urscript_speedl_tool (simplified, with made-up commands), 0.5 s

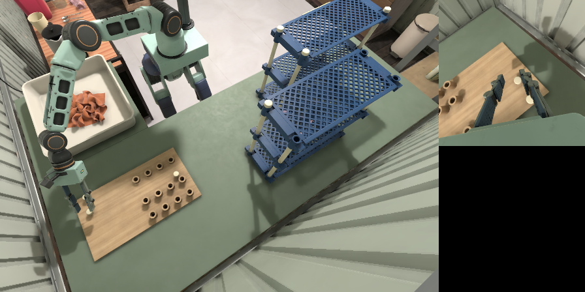R -510 864 132, 9 77 -63, -99 1 -13, 42. Base. Camera 1738, 1 91 41, 100 -1 0

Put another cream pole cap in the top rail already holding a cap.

speedl(in_tool([-0.014, 0.020, 0.024, -0.01, 0.00, 0.02]), a=5)
rq_move(177)
set_base([0.000, 0.000, 0.000])
